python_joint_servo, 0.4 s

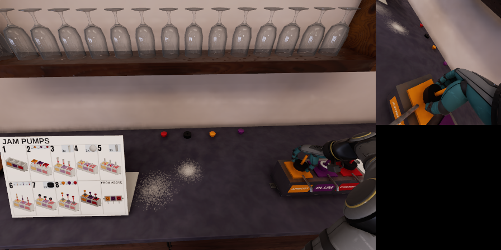R joints 72 25 27 91 29 57 -85, 421 -286 140, 0 0 -100, 92 38 0, 38, tips 12 13 105, 18 64 106, 3 63 105. Torso joints 578. Base. Camera 24 154 662, 78 -3 -63, -4 -100 0
arm.servo_j([1.262, 0.444, 0.463, 1.586, 0.499, 0.995, -1.491])
arm.gripper.move(0.038)
arm.move_thumb(0.012, 0.013, 0.105)
arm.move_index(0.018, 0.064, 0.106)
arm.move_middle(0.003, 0.063, 0.105)
torso.move(0.578)
base.move(0.000, 0.000, 0.000)

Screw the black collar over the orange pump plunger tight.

arm.servo_j([0.931, 0.150, 0.214, 1.945, 0.156, 0.423, -0.287])
arm.gripper.move(0.023)
arm.move_thumb(0.014, 0.027, 0.102)
arm.move_index(0.018, 0.056, 0.104)
arm.move_middle(0.003, 0.060, 0.104)
